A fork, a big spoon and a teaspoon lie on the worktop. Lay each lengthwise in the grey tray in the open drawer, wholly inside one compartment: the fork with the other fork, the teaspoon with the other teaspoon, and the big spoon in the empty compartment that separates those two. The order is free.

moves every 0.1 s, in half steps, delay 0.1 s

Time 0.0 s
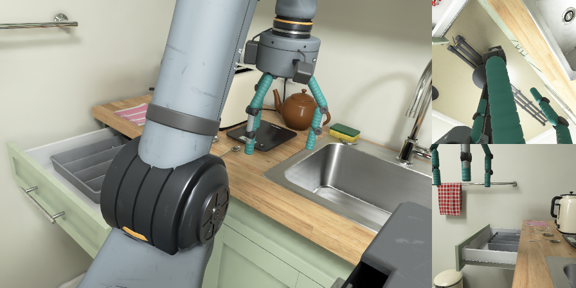C526 R533567397500600500567500574128e504482346

hold
B503500498
B509500493
B519500486
B528500478
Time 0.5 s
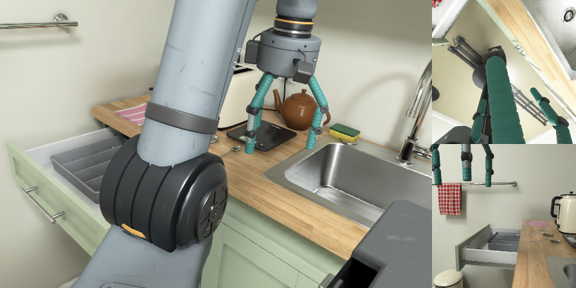C526 R533567398500600500568500573128e502482349

B537501472
B545503466
B552504461
B557505457
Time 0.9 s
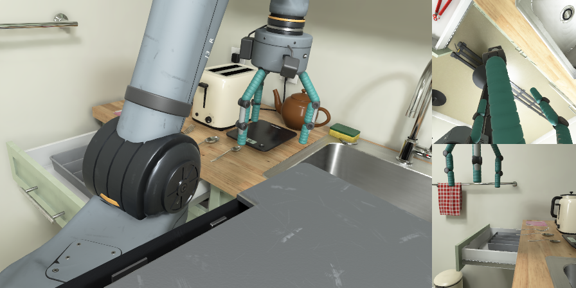C526 R530567407500600500575500566128e495482360

B562508453
B565511451
B565513451
B565516451
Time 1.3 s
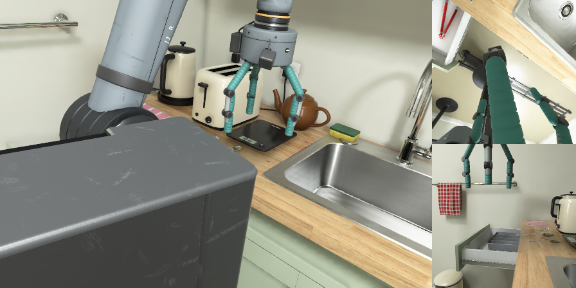C526 R525567417500600500584500554128e484482377

B563518451
B560519453
B555521456
B549521459
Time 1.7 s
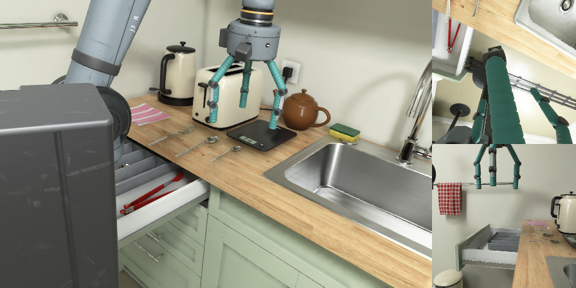C526 R519567425500600499591500541128e473482391

B542519464
B535517470
B527514477
B520511483
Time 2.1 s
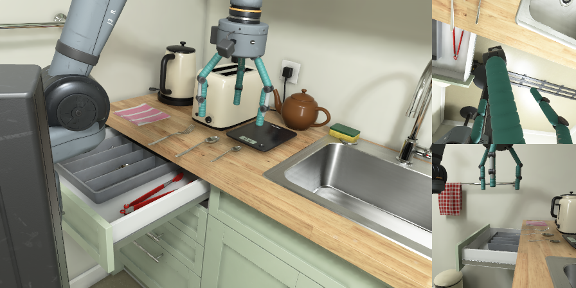C526 R515567429500600499595500532128e465482399

B512506490
hold
hold
hold
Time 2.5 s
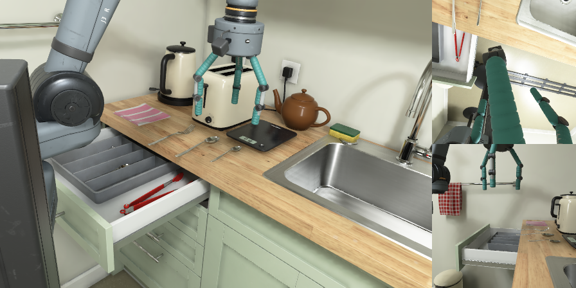C526 R514567430500600499595500530128e464482401

hold
hold
hold
hold
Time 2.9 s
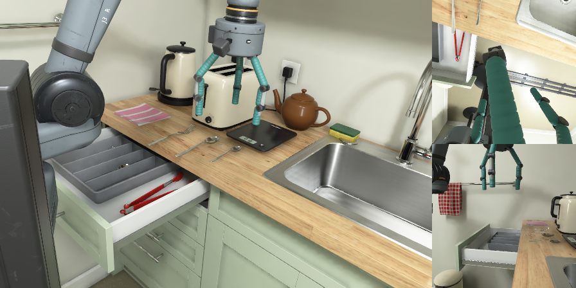C526 R514567430500600499595500530128e464482401

R500510513500498500494
R502522527500494500484
R503534542500484500500
R503540548500474500482
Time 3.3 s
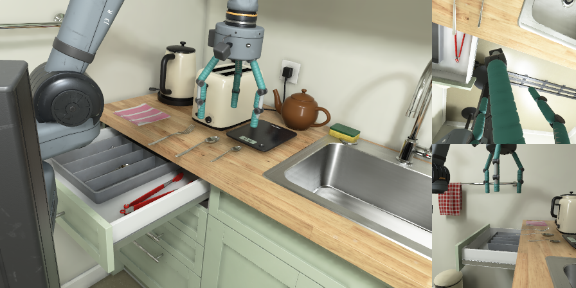C526 R515572435500600499593500536112e466484405

R503542548500468500500
R503540548502466499486
R503540548502466499500
R501540549502466499484
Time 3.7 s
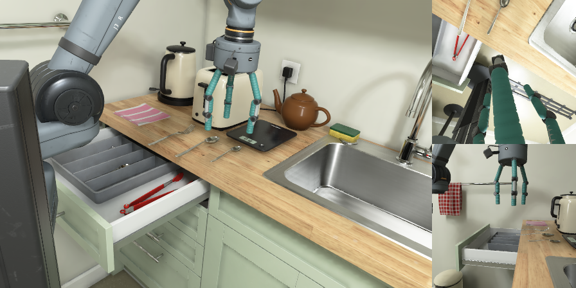C526 R515581446499600499581501559092e471489412

R503540548501466497500
R503540548501466497486
R503540548502466499500
R505538547502466499484
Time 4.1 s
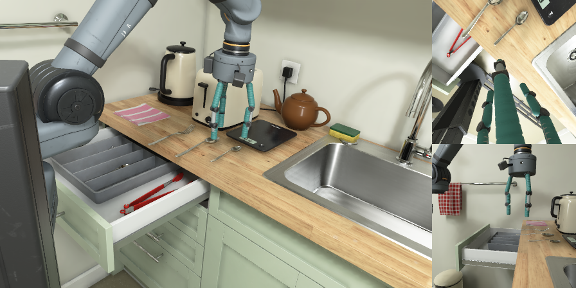C526 R516590456500600499563501578074e475495420

R505538547502466499500
R503540548502466499484
R503540548502466499500
R503540548502468499484
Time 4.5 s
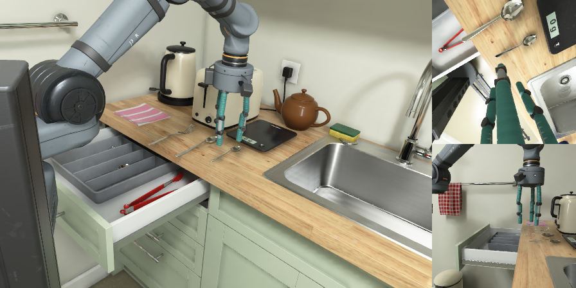C526 R516599467500600499540501592054e478503428

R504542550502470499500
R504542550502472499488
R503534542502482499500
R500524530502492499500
